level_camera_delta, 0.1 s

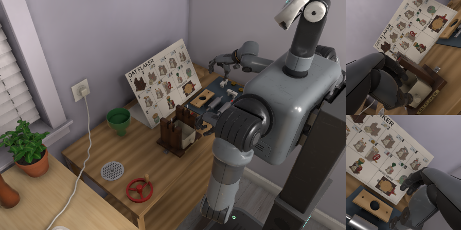R 223 891 1214, -12 99 9, -76 -15 63, 63, tips 17 6 124, 27 85 125, 6 86 125, -13 40 67. L 131 965 907, -41 91 10, 59 35 -73, 25, tips 16 -26 124, 26 -70 125, 6 -65 124, -13 -40 66. Base. Camera 1090, 0 69 72, 100 0 0

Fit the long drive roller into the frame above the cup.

R519538471500500500482t500510500i499493500m500492500r500500501 L499483484503512499496t500498499i500504500m500500500r500499499 B500500500
